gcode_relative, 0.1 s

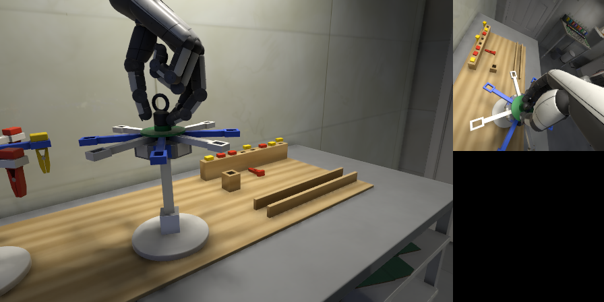R 562 357 257, 3 20 -98, -16 -97 -20, 25, tips 21 43 176, 34 90 178, 8 89 178, -14 61 79, -31 59 72. Base. Camera 64 407 329, 91 -31 -29, -33 -94 -2

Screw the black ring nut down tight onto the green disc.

G91 G1 X0.0 Y0.0 Z0.0 A0.2 B0.0 C10.9 S36.0
M100 (thumb) -0.1 -1.9 0.0
M100 (index) 0.0 2.6 0.0
M100 (middle) -0.1 3.2 -0.2
M100 (ring) 0.1 -2.1 2.1
M100 (little) -0.3 -0.5 1.0
